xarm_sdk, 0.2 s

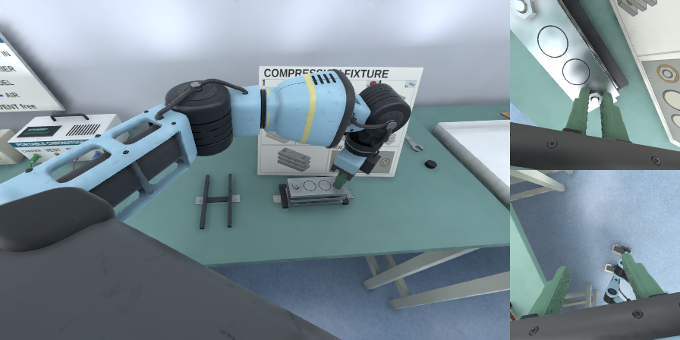R 343 -374 171, 1 0 -100, -87 -49 -1, 68. L 556 -43 72, 0 -1 -100, 95 -32 0, 16. Base. Head 25 50. Camera 189 32 474, 59 27 -76, 42 -91 0
right.set_servo_cartesian([343.2, -373.9, 171.4, -179.7, -0.4, -60.8])
right.set_gripper_position(523)
left.set_servo_cartesian([555.6, -43.1, 71.6, -179.9, 0.4, 71.1])
left.set_gripper_position(125)
base.move(0.0, 0.0, 0.0)
head.move(24.7, 49.8)

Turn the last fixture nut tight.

right.set_servo_cartesian([343.2, -373.7, 171.7, -179.7, -0.4, -60.8])
left.set_servo_cartesian([555.5, -43.1, 71.7, -180.0, 0.3, 71.0])
left.set_gripper_position(1)
base.move(0.0, 0.1, 0.0)
head.move(24.6, 49.8)
